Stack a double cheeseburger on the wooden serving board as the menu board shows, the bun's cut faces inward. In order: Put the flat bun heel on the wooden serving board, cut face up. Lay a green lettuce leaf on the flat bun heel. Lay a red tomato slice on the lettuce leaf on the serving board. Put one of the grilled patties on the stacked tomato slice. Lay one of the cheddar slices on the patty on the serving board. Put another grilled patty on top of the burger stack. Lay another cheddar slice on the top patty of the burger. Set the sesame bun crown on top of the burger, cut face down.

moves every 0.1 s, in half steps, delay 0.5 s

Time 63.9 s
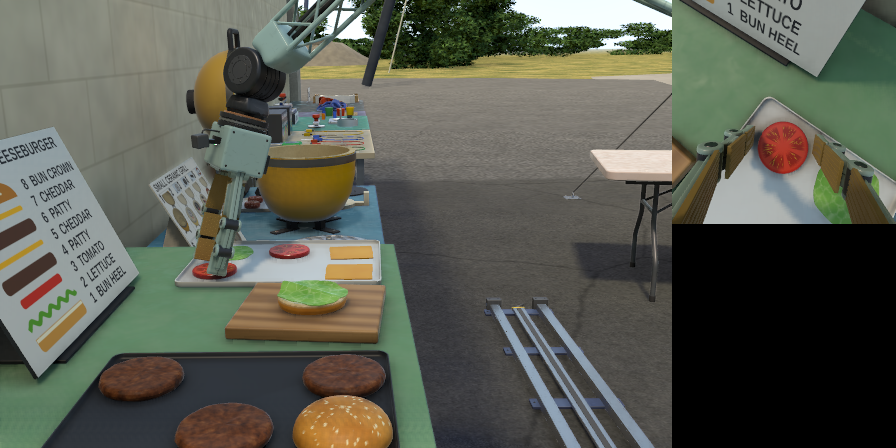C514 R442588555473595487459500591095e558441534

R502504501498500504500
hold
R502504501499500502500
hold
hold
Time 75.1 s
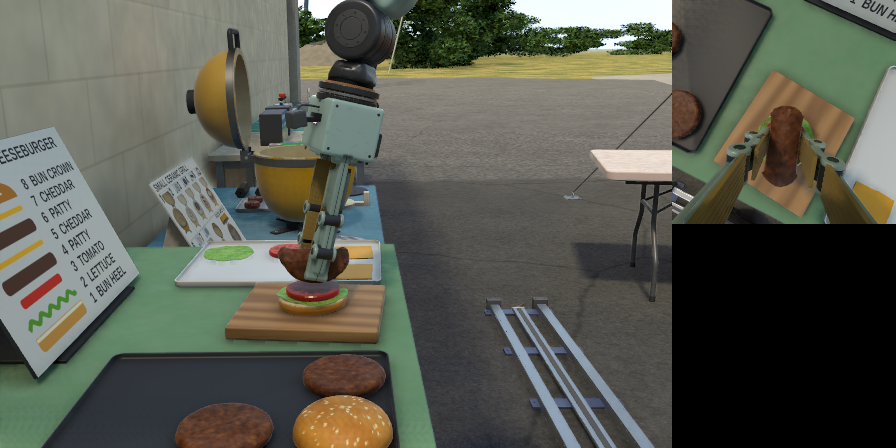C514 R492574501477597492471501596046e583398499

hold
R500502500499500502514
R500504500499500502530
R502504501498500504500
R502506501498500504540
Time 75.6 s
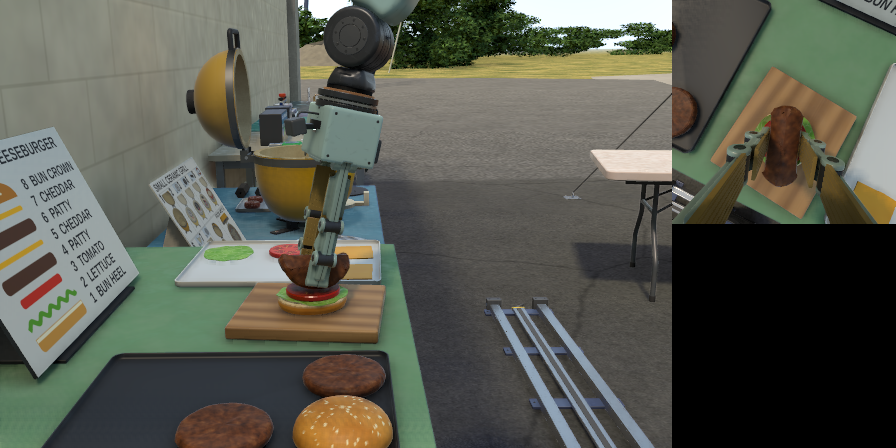C514 R492576501478597493471500596046e582400499

R502508501500500504529
R500510500501500503528
R501508498499500502500
R498506499498500504513
hold
R500502500499500502500
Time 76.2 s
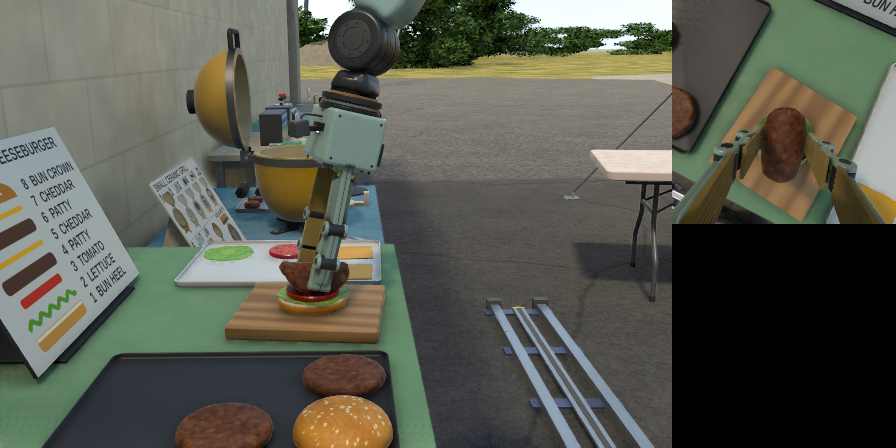C514 R492577501476597492471500596076e582400499

R500500500499500502500
hold
hold
R502480501
R503460508500500500462
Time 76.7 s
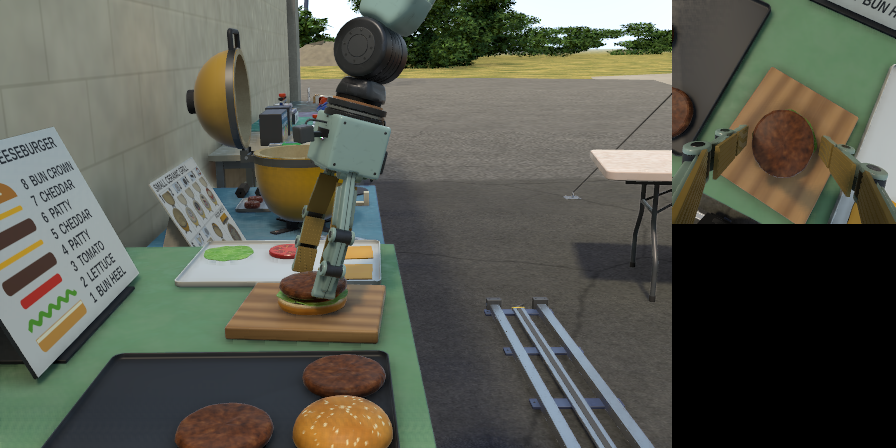C514 R492579501473596492471500596114e581400500

R508452534
R511460563499502497500
R514474586499506497500
R517486596499508497500
R517496600502510496500
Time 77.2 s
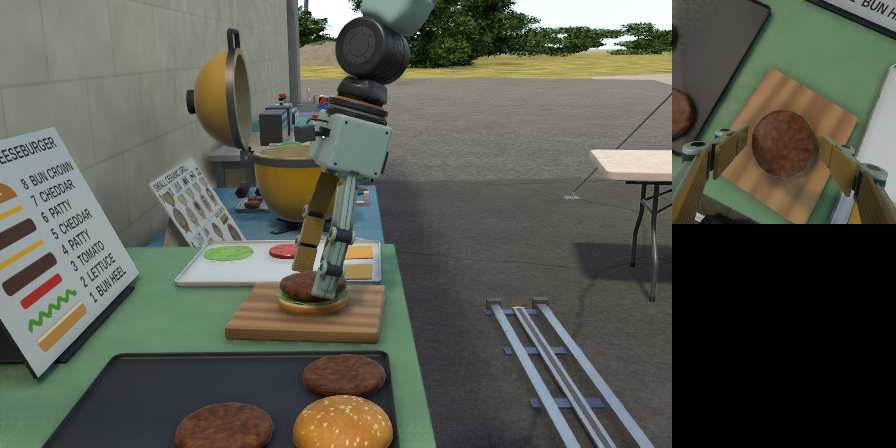C514 R492576501472596492471500596114e584398500

R519500601502512496500
R519502601502512496500
R519504601503512497500
R519506599503512497500
R518508598503514497500
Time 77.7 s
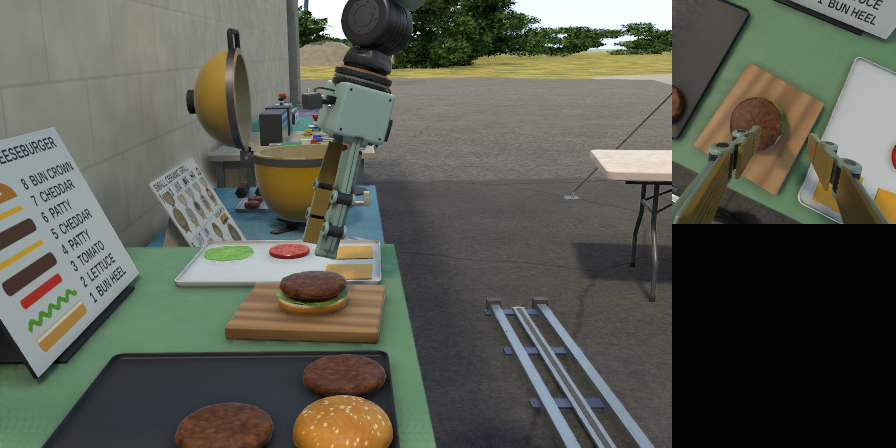C514 R495568521473596492476501597076e590394512

R517514600503512497500
R518516596503510497500
R518518592503510497500
R517520585503510497500
R513520573503508497500
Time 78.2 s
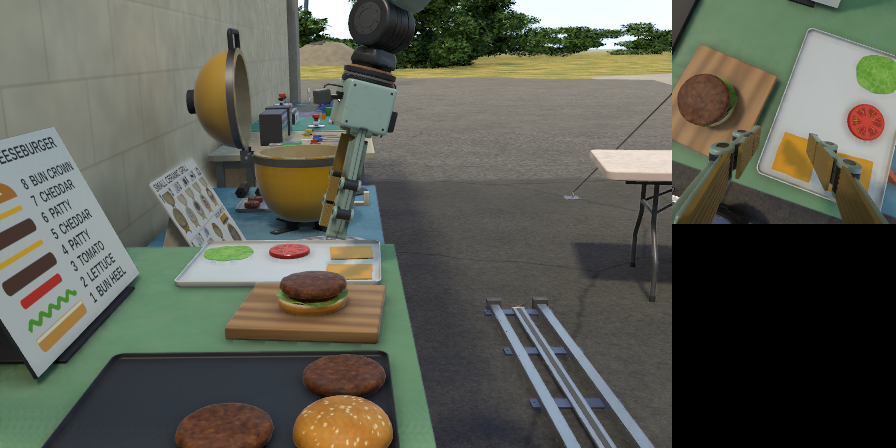C514 R500569549475597495486502599076e592397527

R510518560504506500500
R509512547
R507510535
R503506519
hold
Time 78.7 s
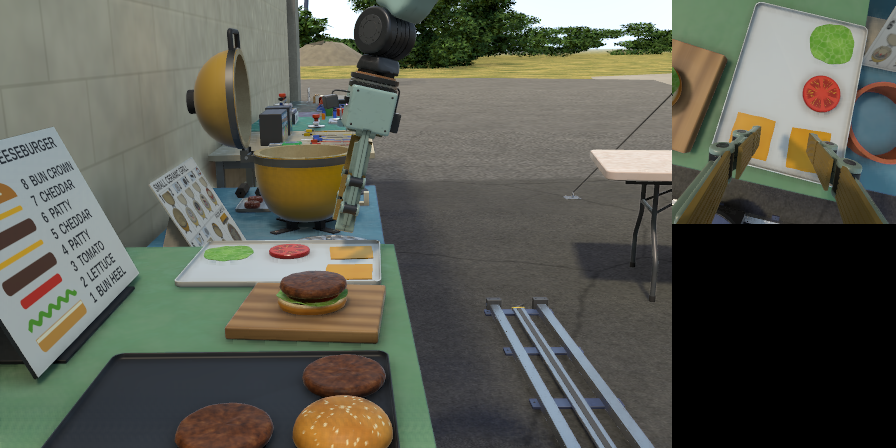C514 R505573574477597497496502600076e592402541

hold
hold
hold
R500522500500502500500
R498546499
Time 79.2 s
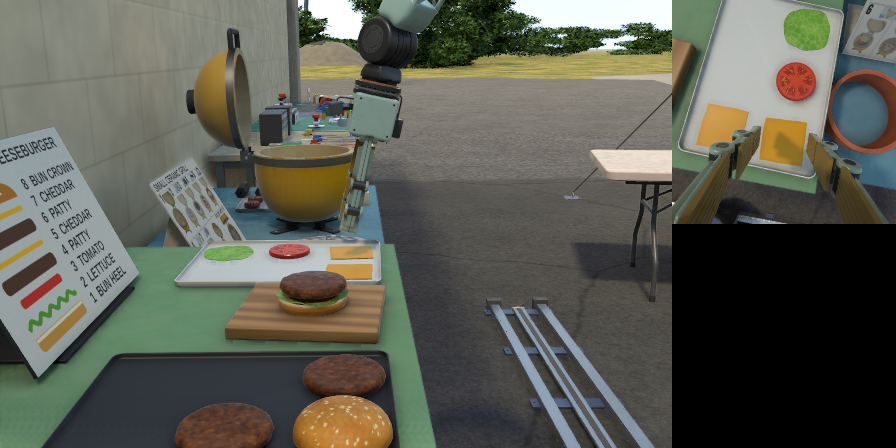C514 R507576584477597499498501600076e593404546

R497554501
R500546500
R500534500
R500524500
R503512499
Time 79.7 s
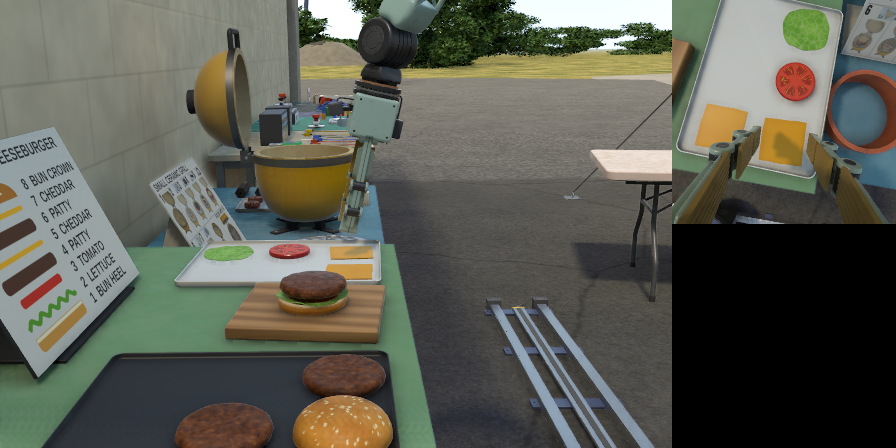C514 R507579584477597499498500600076e590407547

R501508498500500500490
R500508500500500500490
R500506500499500502490
R503508499498500504490
R503506499498500504490
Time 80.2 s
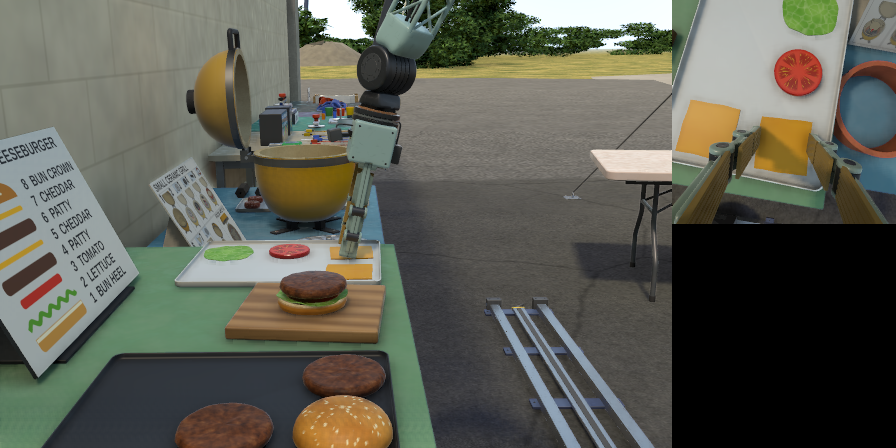C514 R506589584477597500498500600076e587412549

R501508498498500504490
R501508498499500502490
R501508498499500502490
R501508498498500504490
R501508498498500504490
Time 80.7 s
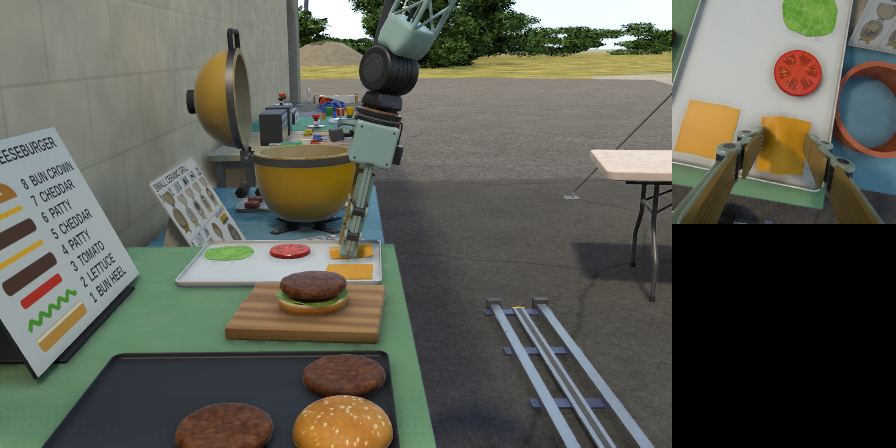C514 R507588584476597500498500600059e587411549

R501508498498500504490
R502508496498500504490
R502508496498500504490
R501508498499500502490
R501508498499500502490
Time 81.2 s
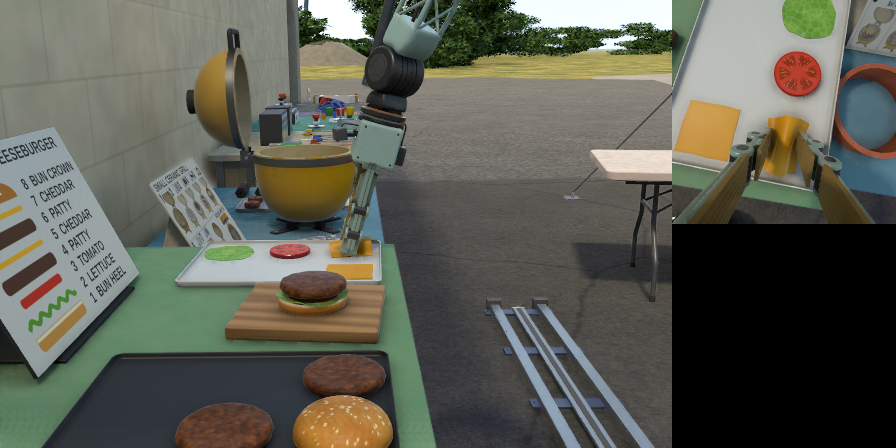C514 R507588584473596500499500600038e588411549

R501508498498500504493
hold
hold
hold
hold
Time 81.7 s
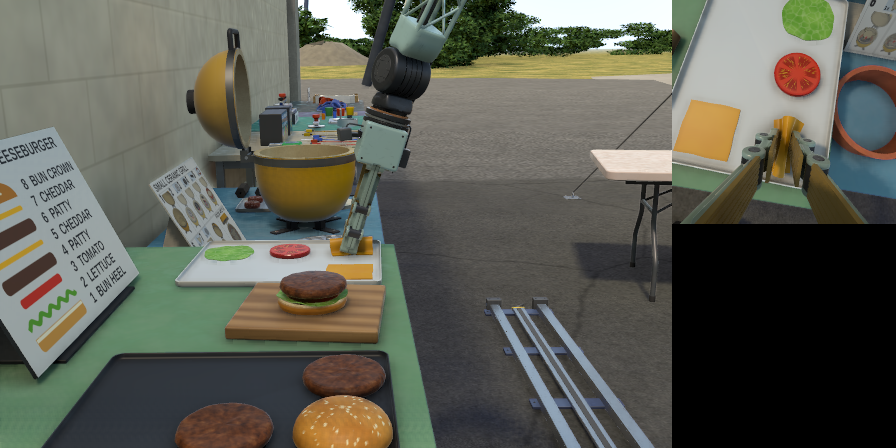C514 R507589584470595500499499600014e589410550

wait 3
R499488497
R499464497
R498436488
R497422477499502502500
R490428450500506500500
R487442427499510497500
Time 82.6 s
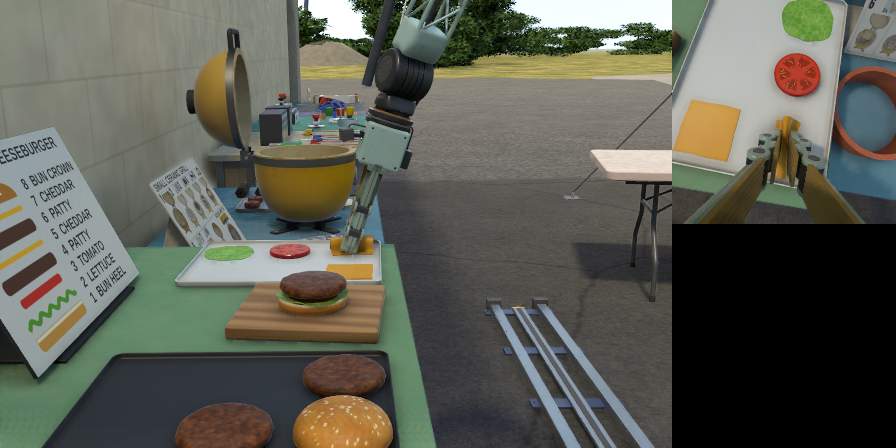C514 R507589584469595500499500600010e590409550

R481464410499512497500
R482478404500512500500
R481488401500512500500
R481490401498514499500
R481490401498516499500
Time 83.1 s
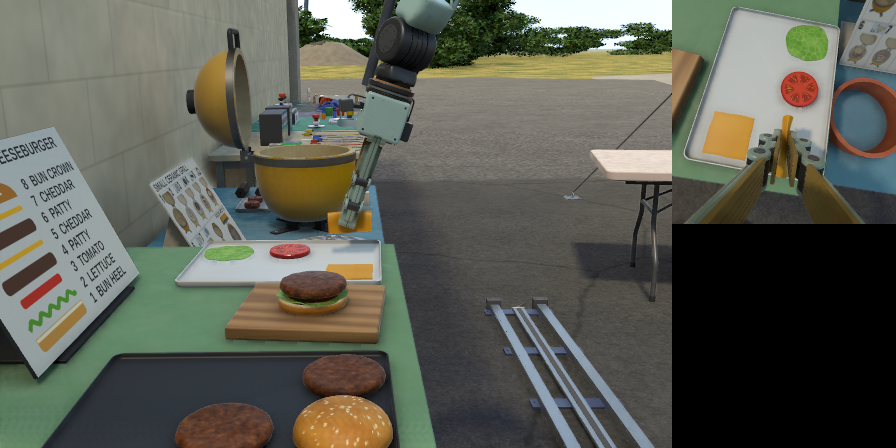C514 R506571576468595501502500600010e597397538

R481492401498516499500
R481490399498514499500
R481490401498514499500
R482490402497512501500
R482492402497512501500
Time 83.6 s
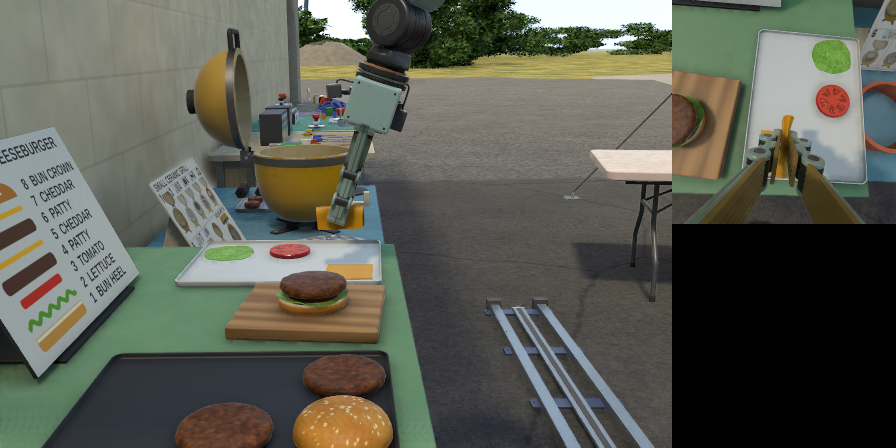C514 R501566549469595505515499599010e595392519

R483494406497510501500
R483500411498508499500
R486506425
R489512439
R494520463497500501500
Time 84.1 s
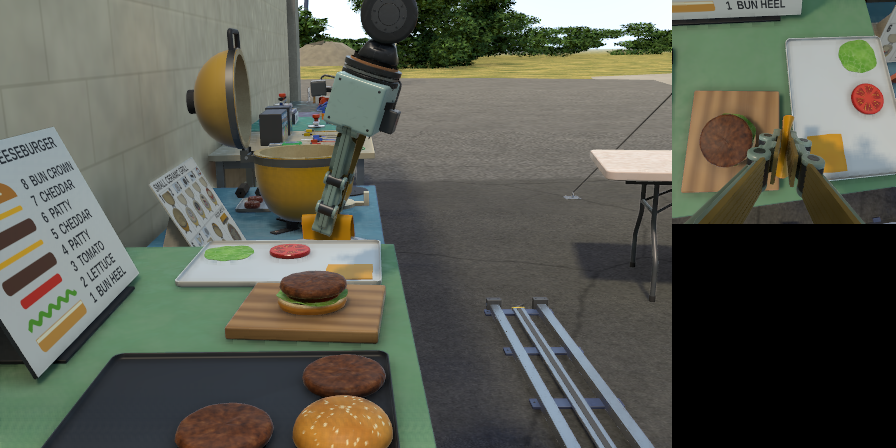C514 R496564522470595509528499596010e593390501

R496526483
R500520496
hold
hold
hold
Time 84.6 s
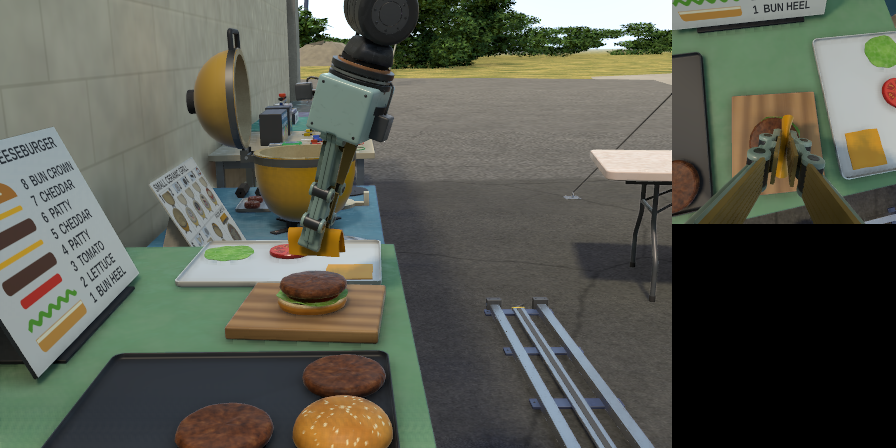C514 R492565502471595511533499594010e589392489

hold
hold
R500500500501500503510
R501498498
R501498498
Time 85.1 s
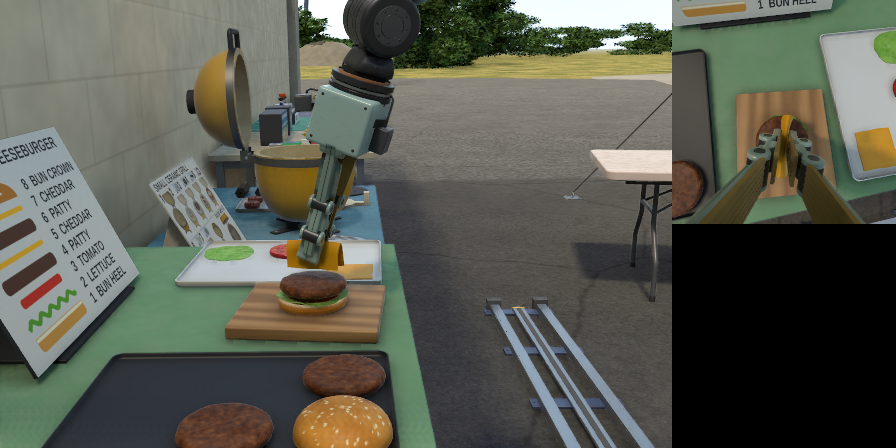C514 R492568500470595510533500594010e588393489

hold
hold
hold
hold
hold
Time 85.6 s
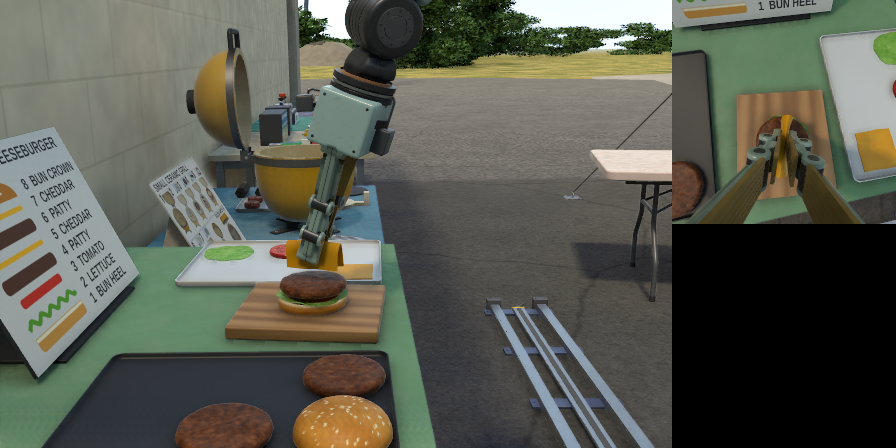C514 R492568500469594511533500594010e588393489

hold
hold
hold
R505496483
R507492462500502500540
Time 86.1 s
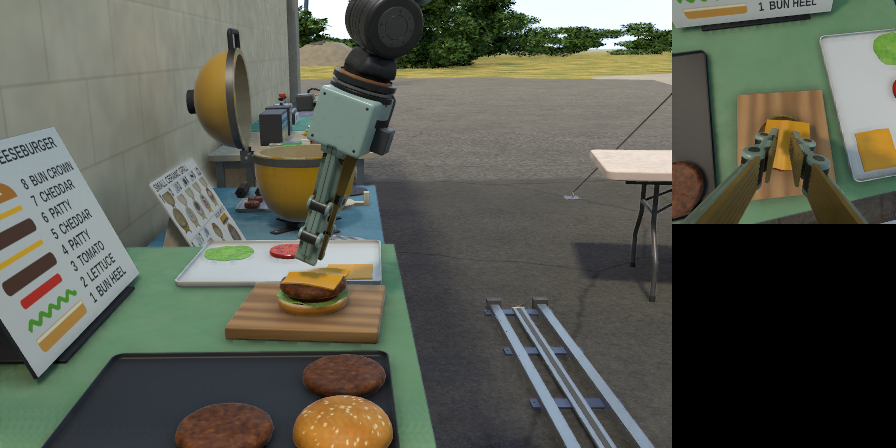C514 R492568500469595511533500594020e588393489

R513492436499506497540
R516498420496512494540
R517500407494516493540
R519504402495520491540
R522510401493522491539
R519518402493522491500
R518524410494522489500
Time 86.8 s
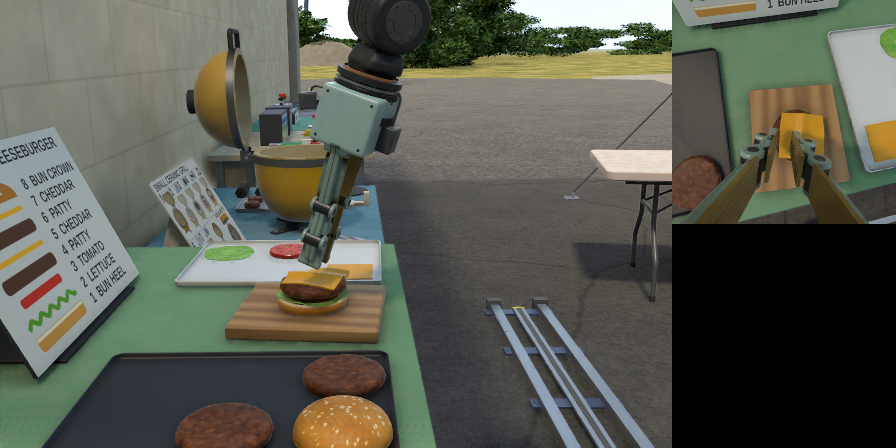C514 R494566488471595511538501593034e590392481

R517530416493520491500
R514530430494514493500
R512528444496510494500
R507524457495506496500
R506516470
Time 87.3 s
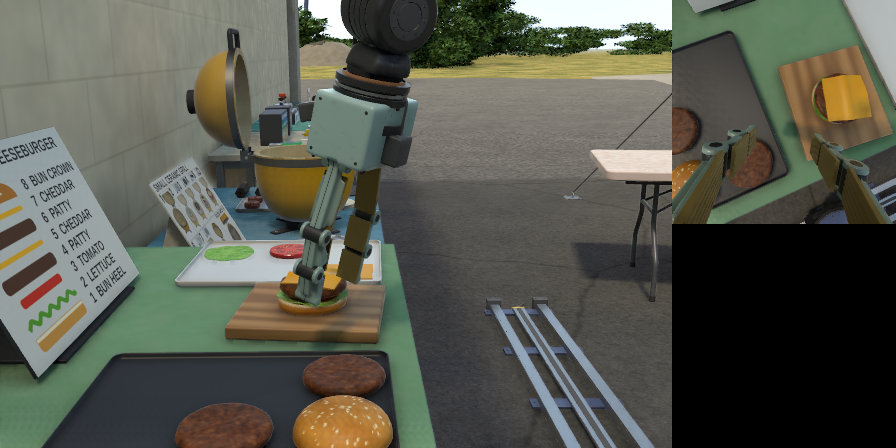C514 R500570461481597512556500583087e588395465

R504508484
R502504494498500499500
hold
hold
R504518502
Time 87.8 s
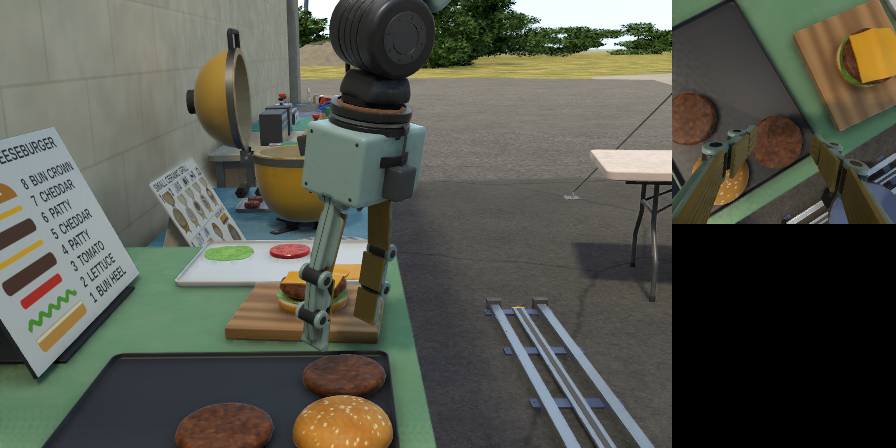C514 R503576447487598512564500577087e584400456

R506536502
R504542502
R502532501
R500524500
R499520497
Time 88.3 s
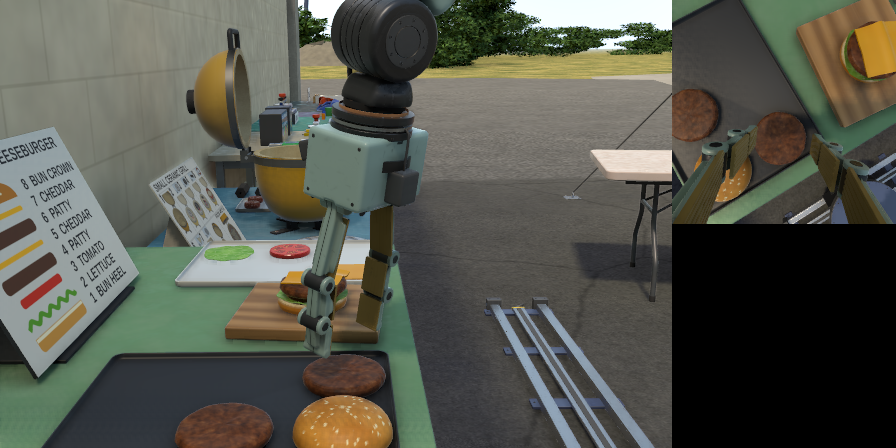C514 R503578446487599511564500577087e584401456

R496512494
R491508490
R489510489
R490514487
R488516486
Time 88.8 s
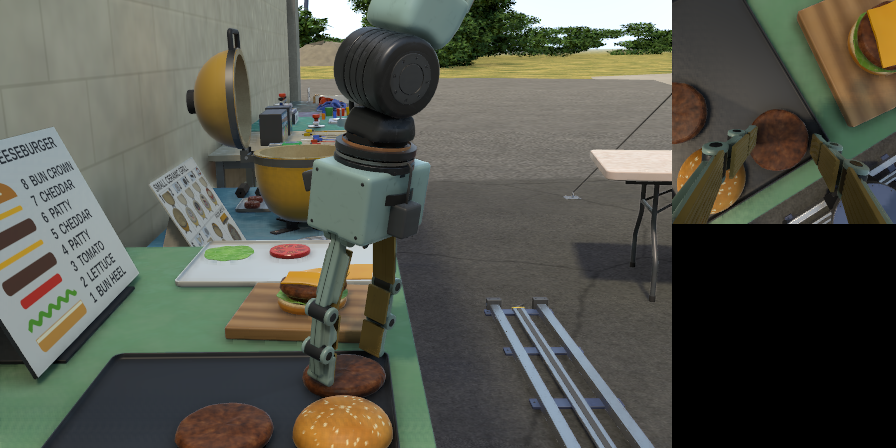C514 R504586446487599511564500577087e580405455

R487512484500500500490
R487508484500500500490
R487506484500500500490
R489506485500500500490
R489504485499500502490
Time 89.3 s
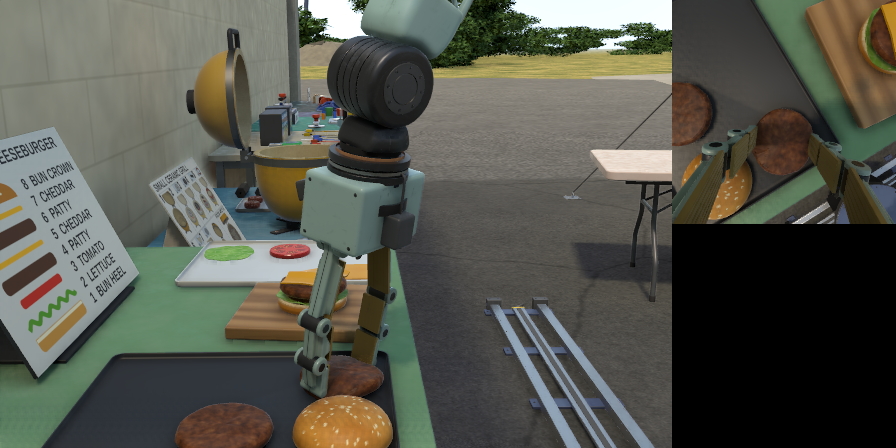C514 R501589443487599511564500577087e577409453

R490502487499500502490
R491502490500500500490
R493502491500500500490
R496500494500500500490
R496500494500500500490
